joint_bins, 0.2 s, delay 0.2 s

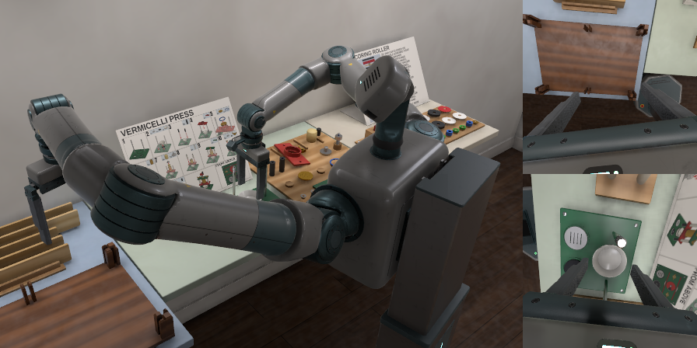R joints 101 31 -111 111 -87 72 1, 549 -121 70, 0 0 -100, 98 -22 0, 90. L joints -16 123 20 97 122 -88 17, 501 520 340, 0 0 -100, 0 -100 0, 128. Torso joints 677. Base. Camera -373 969 1080, 52 -65 -56, -77 -64 3

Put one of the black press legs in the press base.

141 134 133 125 142 138 117 99 128 128 128 128 128 128 128 255 128 128 128 128
